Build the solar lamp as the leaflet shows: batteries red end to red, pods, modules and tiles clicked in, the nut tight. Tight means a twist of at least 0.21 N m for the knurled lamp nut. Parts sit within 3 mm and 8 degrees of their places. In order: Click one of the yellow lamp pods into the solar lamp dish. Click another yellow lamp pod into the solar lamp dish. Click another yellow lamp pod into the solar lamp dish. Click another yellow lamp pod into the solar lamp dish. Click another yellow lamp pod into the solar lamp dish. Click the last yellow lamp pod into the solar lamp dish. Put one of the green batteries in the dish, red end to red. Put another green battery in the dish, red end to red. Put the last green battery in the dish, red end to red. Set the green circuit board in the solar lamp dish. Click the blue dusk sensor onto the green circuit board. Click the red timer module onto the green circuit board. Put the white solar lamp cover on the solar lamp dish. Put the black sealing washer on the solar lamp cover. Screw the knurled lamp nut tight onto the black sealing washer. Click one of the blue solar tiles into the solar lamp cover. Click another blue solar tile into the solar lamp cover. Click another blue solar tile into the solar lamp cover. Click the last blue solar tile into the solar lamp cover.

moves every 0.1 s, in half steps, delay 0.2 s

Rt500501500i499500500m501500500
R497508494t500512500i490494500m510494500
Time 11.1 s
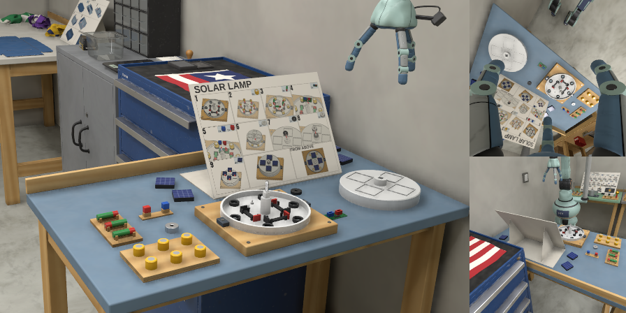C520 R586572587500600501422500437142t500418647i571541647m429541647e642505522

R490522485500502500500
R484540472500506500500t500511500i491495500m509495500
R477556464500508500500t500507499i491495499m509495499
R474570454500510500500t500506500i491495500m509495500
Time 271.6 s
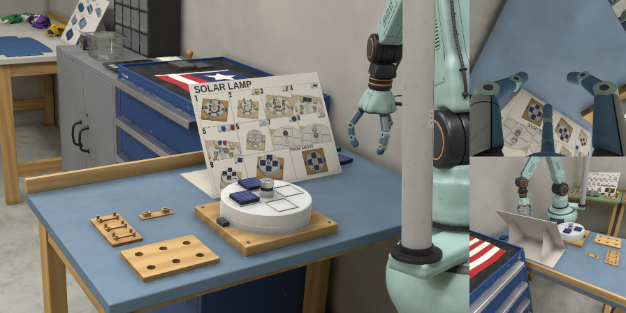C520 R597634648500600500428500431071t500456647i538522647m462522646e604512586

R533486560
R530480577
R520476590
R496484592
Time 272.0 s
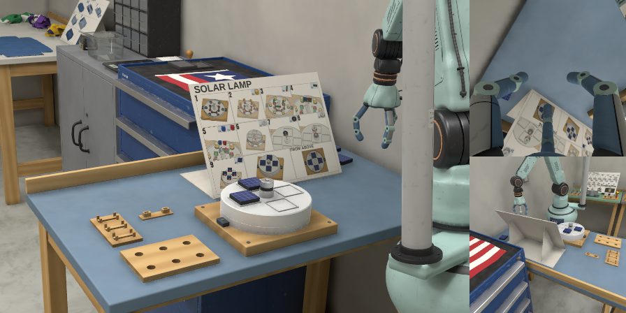C520 R603632657500600500428500431071t500456647i538522647m462522646e606514591

R474498591
R460526583
R459552571
R462570563
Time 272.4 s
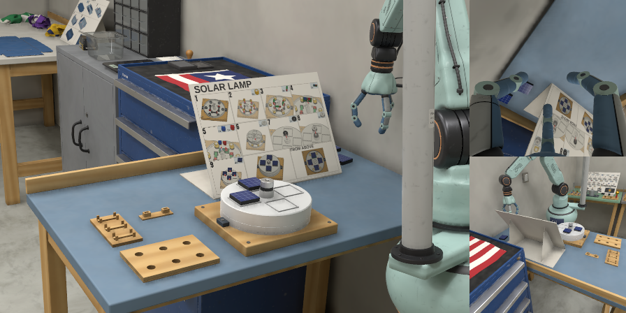C520 R604628674500600499428499431071t500456647i538522647m462522646e606521604

R465574558
R466572552
R470566545
R475554536
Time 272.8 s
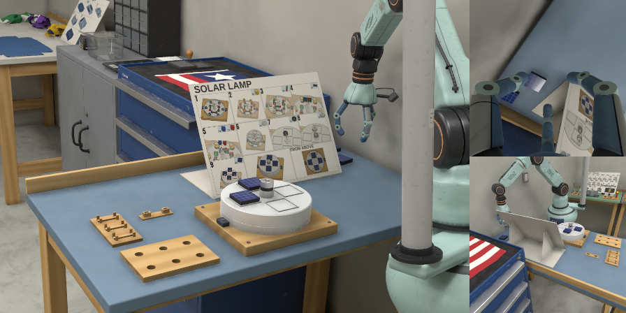C520 R594642692500600499428499431071t500456647i538522647m462522646e602535618

R480544530
R486532524
R490522517
R494510506
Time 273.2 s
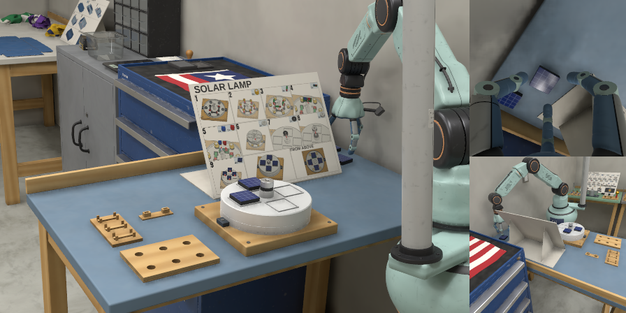C520 R589654700500600499428500431071t500456647i538522647m462522646e599547627

hold
R500500500
hold
R500502500
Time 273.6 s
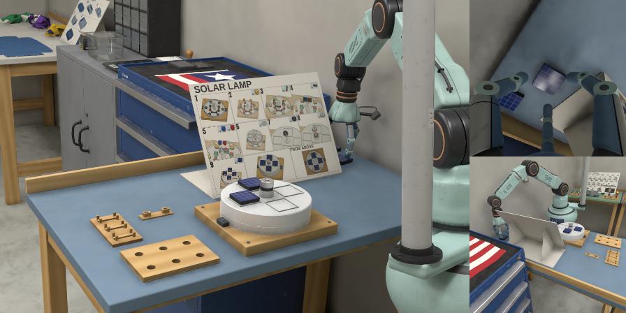C520 R587656702500600500428500431071t500456647i538522647m462522646e598550629

R504510498
R506518497500502500500
R505522499
R503520499
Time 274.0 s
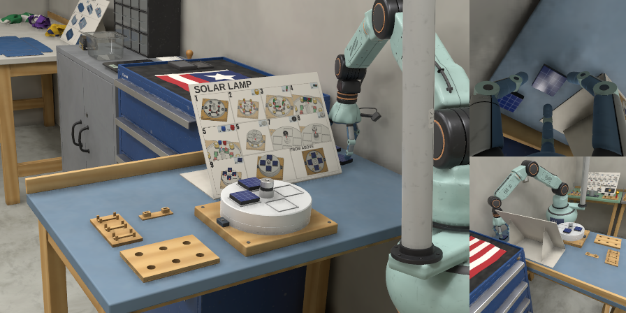C520 R588657702500600500428500431071t500456647i538522647m462522646e599550629

R500516500
R500510500
hold
hold
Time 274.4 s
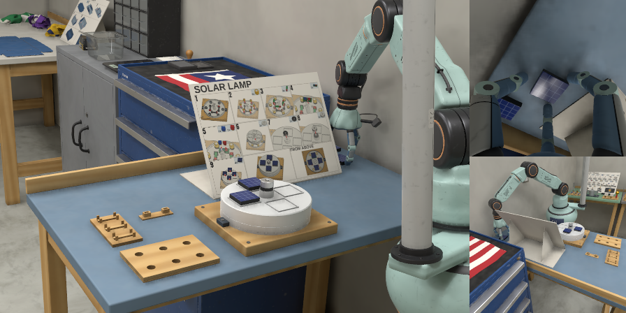C520 R588662702500600500427500431071t500456647i538522647m462522646e599552630

Rt500506500i495497500m505497500
Rt500512500i489494500m510494500
Rt500512500m510494500
Rt500504499i495497499m504497499
Rt500504498i492496497m508496497
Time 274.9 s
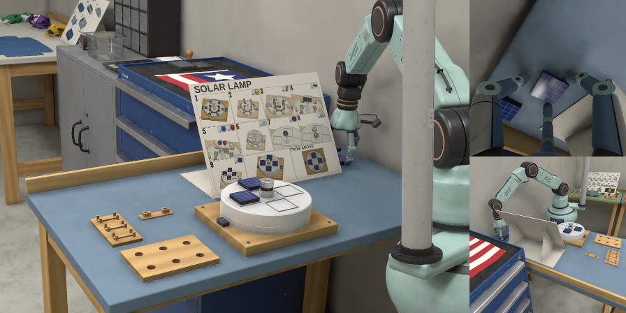C520 R588662702500600500427500431063t500461647i534520647m466520647e599552631

Rt500506497i488494495m513494495
Rt500507498i488494496m513494496
hold
R501500498i488496497
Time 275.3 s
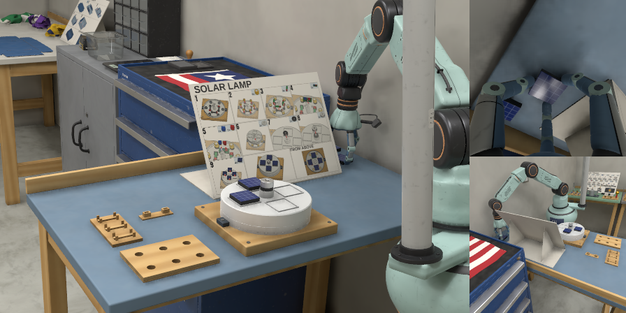C520 R588662702500600500427500431051t500468645i530515646m469516646e599552631

R506492490
R515480478m512496497
R526470458500502500500
R536466440
R544462426500502500500
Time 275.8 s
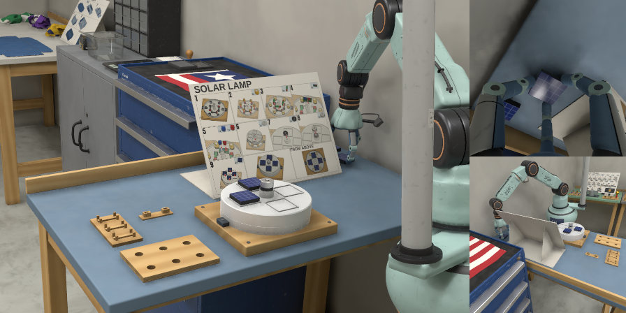C520 R590660700500600500427500431051t500469645i530515646m469516646e599549629

R549460418500504500500
R548462412498504499500
R533468410498504499500
R495478412498504499500
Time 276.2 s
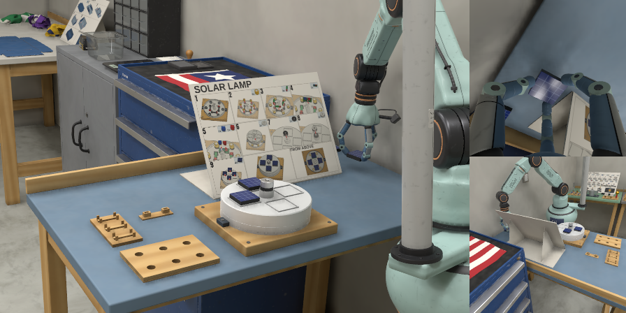C520 R599652685500600501426500433051t500469645i530515646m469516646e603534618

R457484413498504499500i487496497
R437486413498506499500
R431486415498506499500
R431486419497504501500i487496496
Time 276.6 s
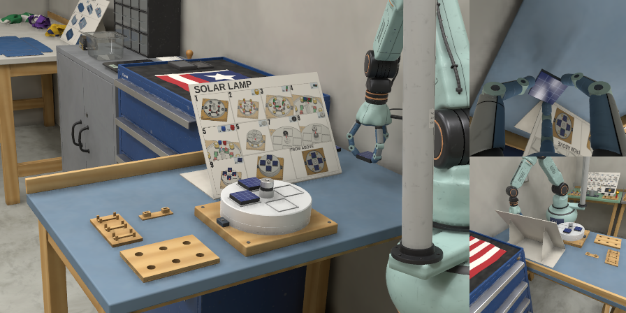C520 R599647665500600501424501435051t500469645i530515646m469516646e603522605

R431488419497504501500m513496497
R428488420497506501500
R428486420497506501500
R428486420499504502500
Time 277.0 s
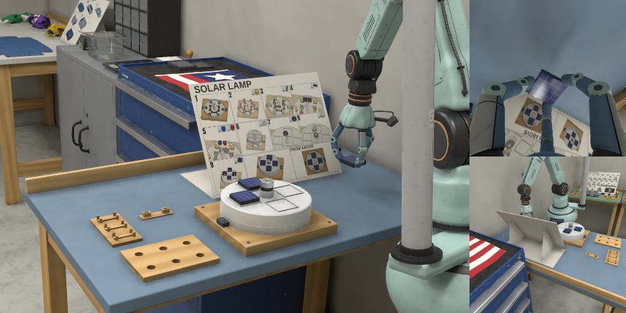C520 R584645647500600501421501438051t500469645i530516646m469516646e598516593

R427486422499504502500
R427488422497506501500
R428488420497506501500
R426490419
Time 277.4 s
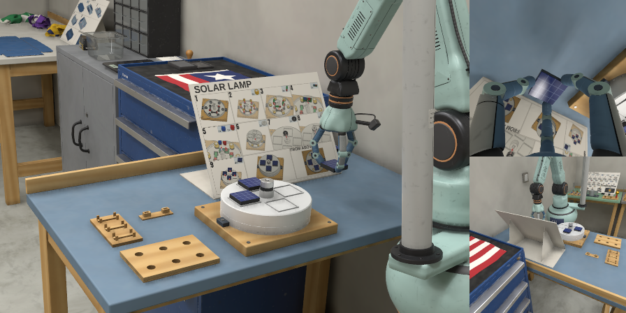C520 R569642630500600501419501441051t500469645i530516646m469516646e596512582

R427490422499504502500
R430492425
R436496431497502501500
R446500442497502501500
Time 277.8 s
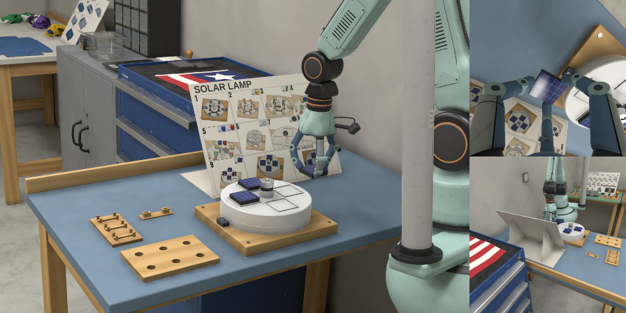C520 R553639612500600501417501445051t500469645i530516646m469516646e594510575

R458504453i487497497
R468508468499502502500
R480510479t500504499
R490508490i487496496
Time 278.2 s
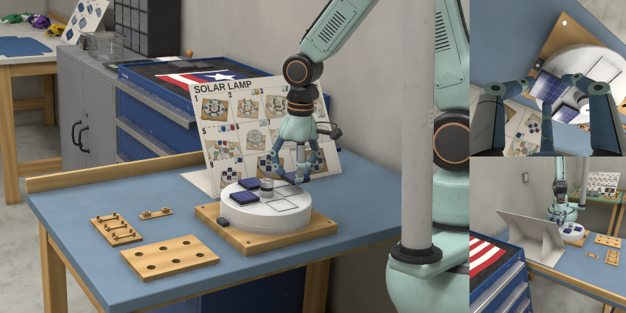C520 R542639599500600500416501446051t500469645i530516646m469516646e590510573

hold
hold
Rm514497496
Rt500506498i485495495m516495495
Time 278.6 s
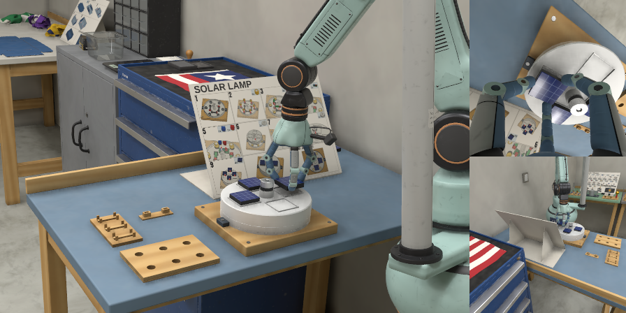C520 R539641596500600500416500446051t500469645i530516646m469516646e588511573

R497506501t500507498i484494495m518494495
R496512500497498501500i483494494
R496514500m518494494
R498512499
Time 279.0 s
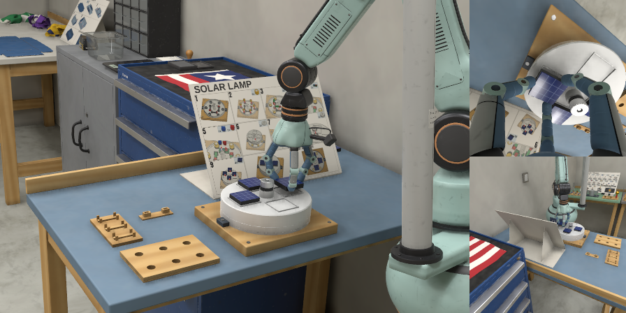C520 R538642596500600500416500446050t500470645i530516646m469516646e588511573

R500510500
R500508500t500505498i487495496m514496496
Rt500502499i495498499m505499499
R500500500t500499500i501501500m499501500
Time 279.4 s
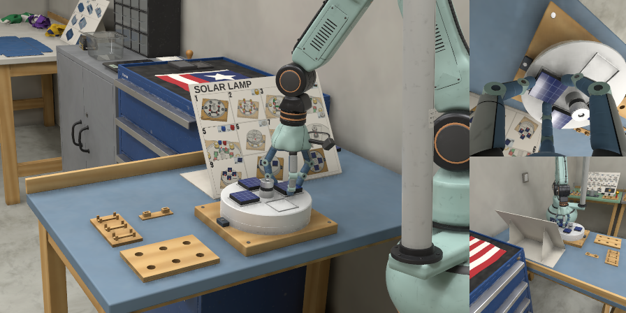C520 R538644596499600499416499446050t500470645i530516646m469516646e585513574

Rt500497500i502502500m497502500
R500498500m498501500
R499488497501500498500
R498480496503500499500t500503502i495498501m505499501
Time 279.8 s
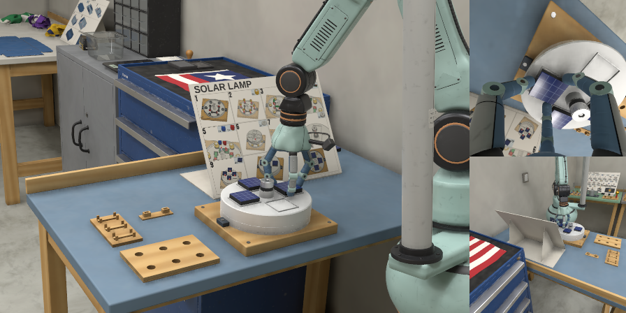C520 R538644596499600499416499446055t500468645i532517646m467517646e585513575

R497482498t500509502i490495501m510496501
Rt500508501i490495500
R500496500i494498500m505498500
hold
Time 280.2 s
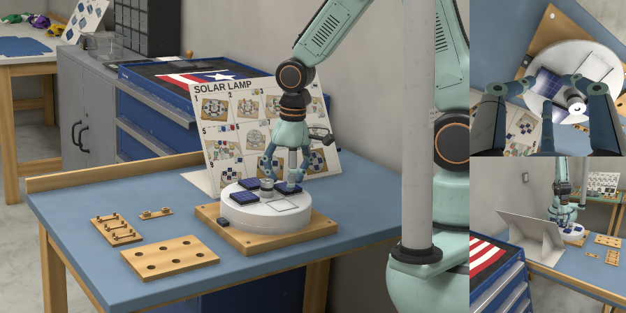C520 R538641596500600500416500446045t500472647i527515647m472516647e587511573

R500500500t500505499i495497498m505497498
R500502500t500501500i498499500m503498500
R500506500t500504499i494496498m506497498
R500508500t500498501i501500501m500500501
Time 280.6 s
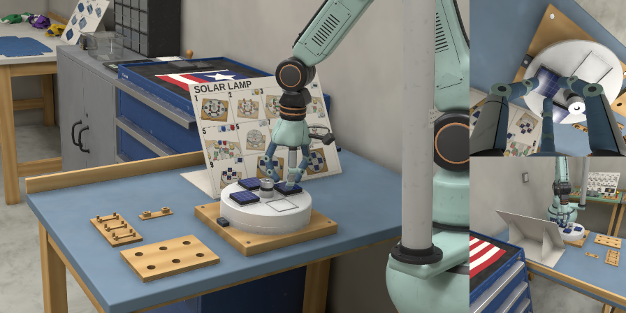C520 R538641596500600500416500446034t500476646i521513646m477513646e588511573

R500510500
R500510500
R500514500t500497501i503502501
R500518500t500496501m498501501
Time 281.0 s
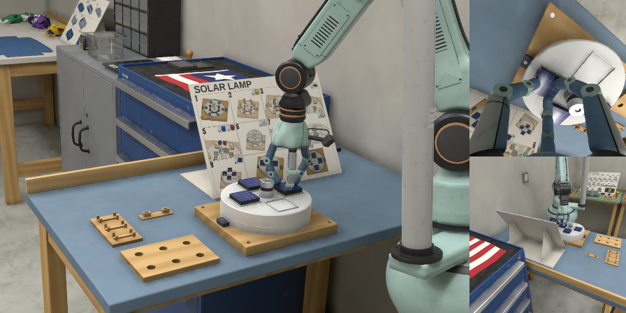C520 R538642596500600500416500446029t500477646i519511646m480512646e587512573

R500520500i504503501
R500520500m497501502
R500522500t500495502i504503502m497502502
Ri505503502m496502502
R500520500498500499500t500494503i505504503m496502503
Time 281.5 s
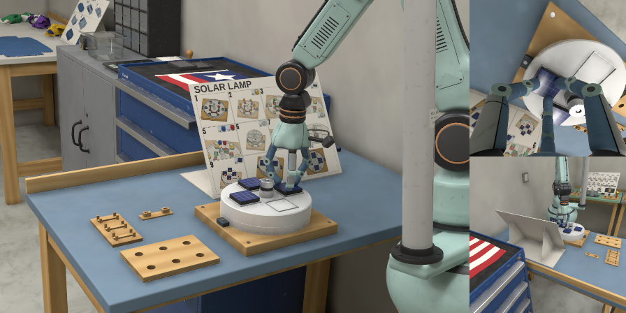C520 R538642596499600501416500446030t500477645i520511645m480512645e586512573

Rm495502503
Ri506504503
R500512500t500493503i506505503
R502500501m494503503
R504488505t500492503i507505503m494503503
R511478513t500492501i510506502m490505502
R525472533t500485499i514508499m485508499
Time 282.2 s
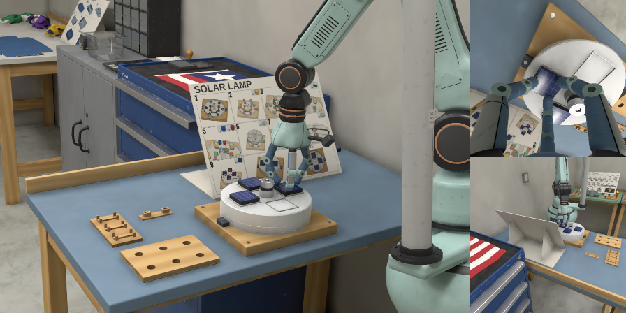C520 R538641596500600500416500446039t500472648i524514647m477513647e587512573

R541476553t500487498i511506498m488507498
R553480572t500491498
R559484582m497502499
R563488584i501500500
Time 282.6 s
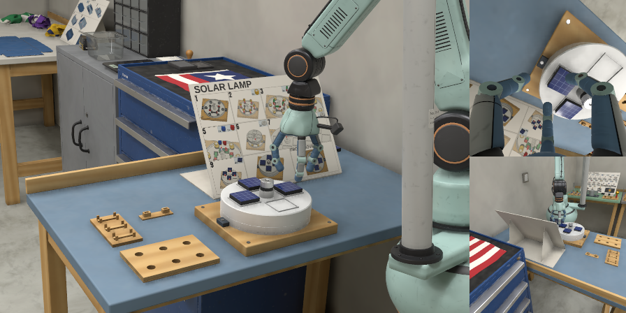C520 R544636605500600500416500446067t500458647i536521647m464520647e592510573

R563490587
R563490587
R562490588
R560490589501504498500
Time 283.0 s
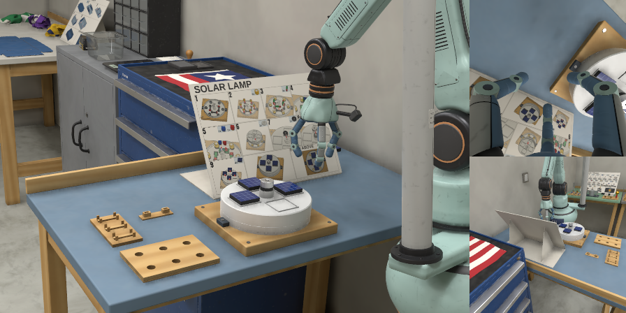C520 R558633623499600499416499446071t500456646i538522647m463521647e596509576

R557492590503510499500
R556492592503520499500
R553492592503530499500
R546492589504534498500
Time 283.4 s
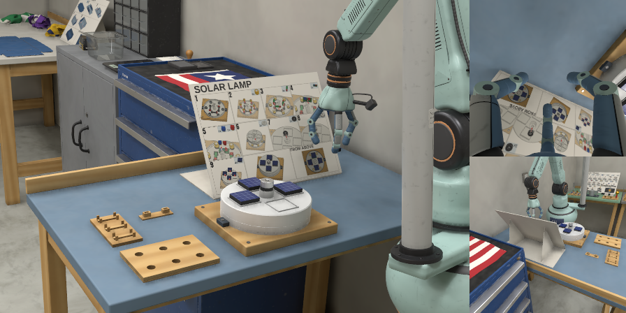C520 R571631642499600500413499450071t500456646i538522647m463521647e598511582

R542492584504536498500
R538492579503536499500
R534494577503536499500
R530494572503538499500
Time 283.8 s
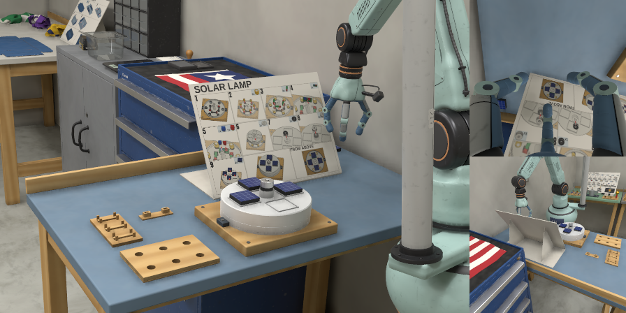C520 R581629661500600501403500474071t500456646i538522647m463521647e599515592

R528496571503538499500
R525498569503536499500
R520502569503536499500
R517508572504536500500
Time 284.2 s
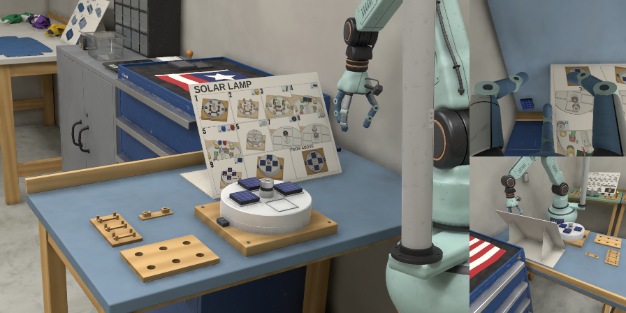C520 R588628677500600502400500502071t500456646i538522647m463521647e600521602

R512516571503536502500
R507522568503536502500
R504528569503538502500
R498532568504536500500
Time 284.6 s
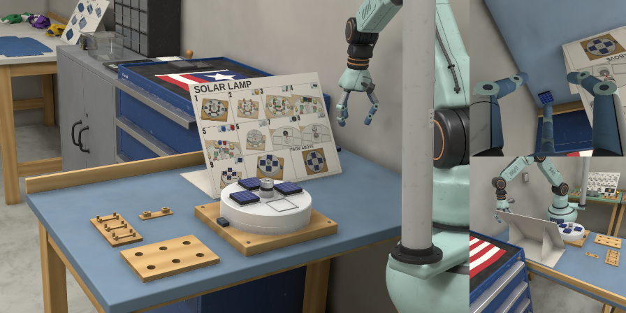C520 R591630693500600503404499529071t500456646i538522647m463521647e601528612

R495540566503536499500
R488546565503536502500
R483554566503536502500
R479556562503532502500
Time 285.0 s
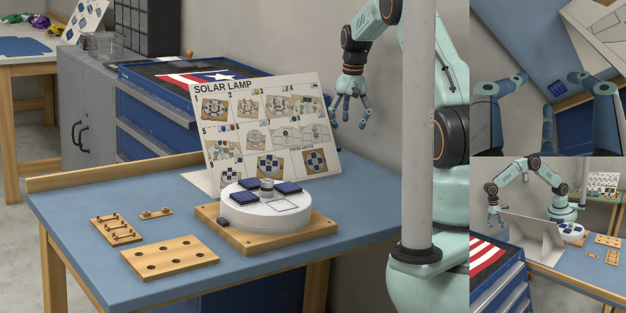C520 R591636706501600504414499551071t500456646i538522647m463521647e601541624

R476560558503530502500
R479554548503524502500
R481546537503518502500
R484534528503512502500
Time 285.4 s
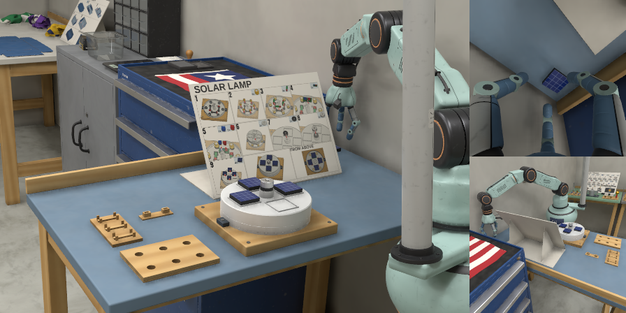C520 R586648719501600506430497571071t500456646i538522647m463521647e599560634

R489524519502508501500
R494512510
hold
hold
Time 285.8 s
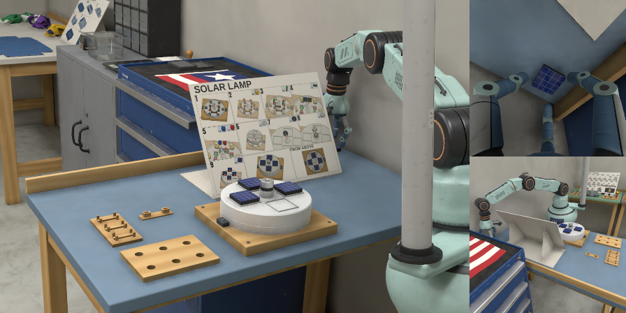C520 R583656726501600506438495578071t500456646i538522647m463521647e598573639

hold
R501508498
R504518498
R503522499500502500500
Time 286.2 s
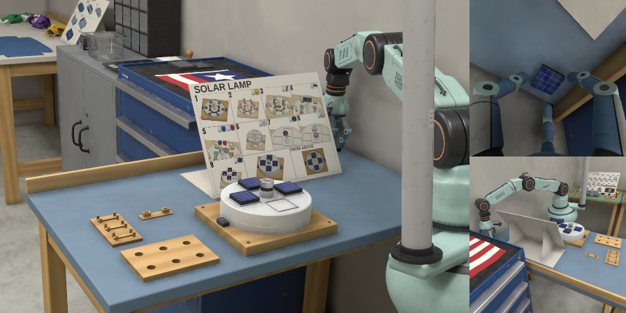C520 R583656726501600507438495578071t500456646i538522647m463521647e598574639

R500520500
R500514500
R500510500
hold
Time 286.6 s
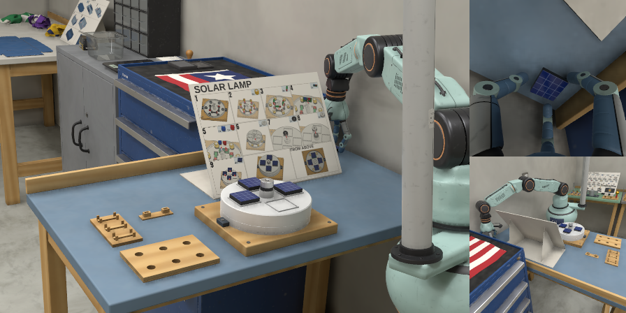C520 R583660726501600507439495579071t500456646i538522647m463521647e598575640

hold
Rt500506500i495497500m505497500
Rt500512500i489494500m511494500
hold
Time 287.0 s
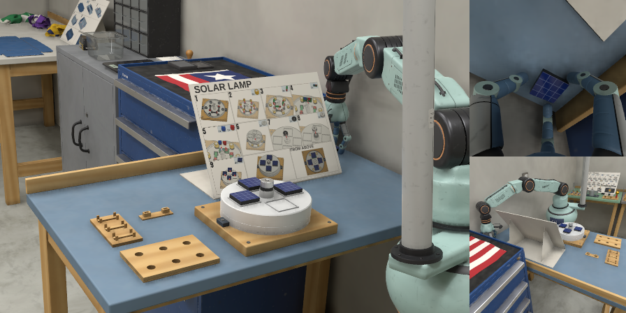C520 R583662726501600507439495579071t500457646i538522647m463521647e598576640

Rt500503500i495497499m505498499
Rt500503498i492496497m508496497
Rt500506497i488494495m512494495
R501498498t500507498i487494496
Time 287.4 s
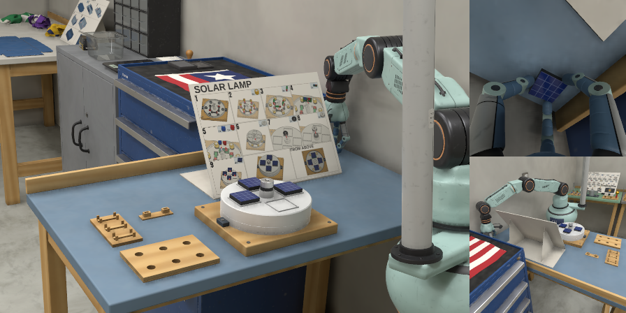C520 R583662726501600507439495579054t500466646i531517647m469517647e598576640

R505488491
R511472481t500505499m512496497
R522456466
R530444451
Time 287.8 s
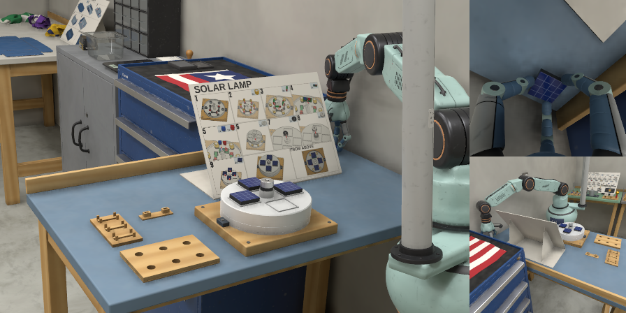C520 R584660725501600507439495579051t500468645i530516646m469515646e598574639

R537436438
R539430432500502500500
R535432423
R526440414498502499500
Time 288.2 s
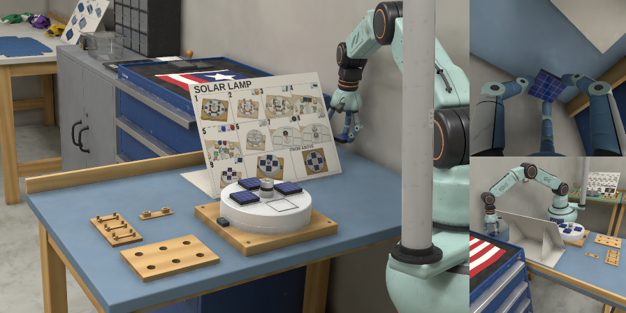C520 R591648714501600508439494579051t500468645i530516646m469516646e600554632

R512456406
R500470399
R489484395497502498500
R483492393
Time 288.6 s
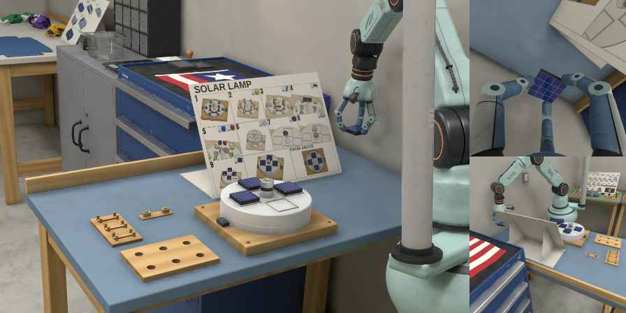C520 R595637694501600508440494580051t500468645i530516646m469516646e603533617

R479494396497502501500
R477496395
R477496395498502499500
R476496392498502499500
